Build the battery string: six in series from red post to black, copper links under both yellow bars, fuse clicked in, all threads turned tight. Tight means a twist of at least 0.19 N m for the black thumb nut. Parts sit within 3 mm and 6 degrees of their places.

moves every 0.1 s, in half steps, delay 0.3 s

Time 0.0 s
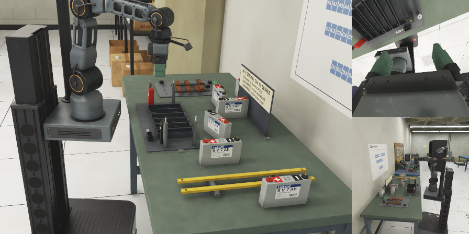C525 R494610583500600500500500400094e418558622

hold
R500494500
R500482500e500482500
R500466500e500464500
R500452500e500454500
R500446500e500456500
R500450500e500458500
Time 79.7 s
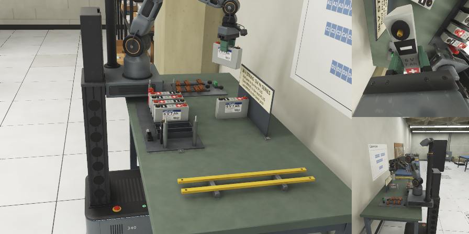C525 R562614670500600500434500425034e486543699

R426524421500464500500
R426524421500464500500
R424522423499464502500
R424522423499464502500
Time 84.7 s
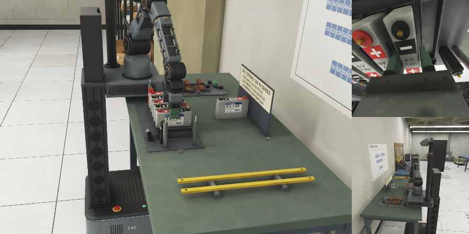C525 R508668610500600500521500402041e481557663

R505446504501500498513
R516432509
R532434519
R551446533
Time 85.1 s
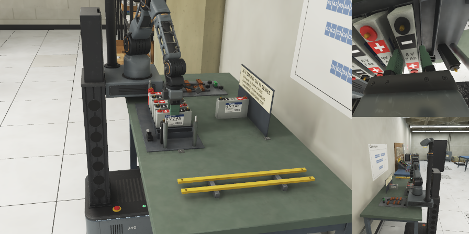C525 R508661610501600500521500402041e479554666

R569466542
R582484550
R589494554
R590500556
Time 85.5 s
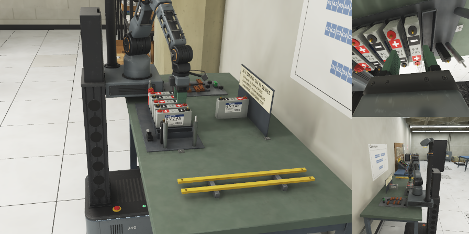C525 R518649616501600500521500402054e480549674

R588502556
R590502556500500500500
R591502554
R591502554
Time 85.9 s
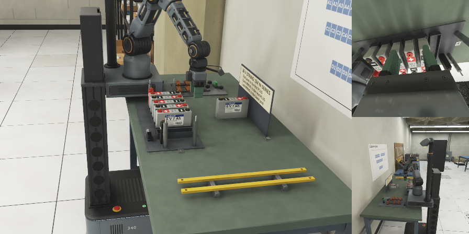C525 R537649628501600500521500402054e488550678

R590504556
R590504556
R587506553
R580510549
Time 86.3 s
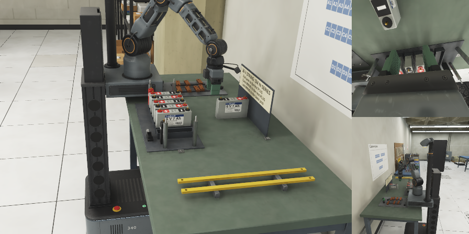C525 R558649642500600500521500402054e497553682

R569514542
R552516531
R532514519
R514510508
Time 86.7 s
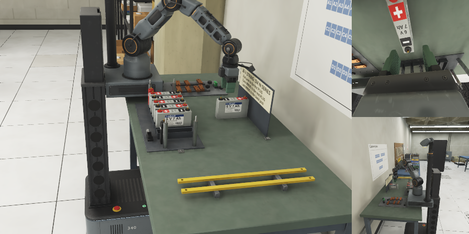C525 R573651652500600500521500402054e506559684

R505506504
hold
hold
R500500500
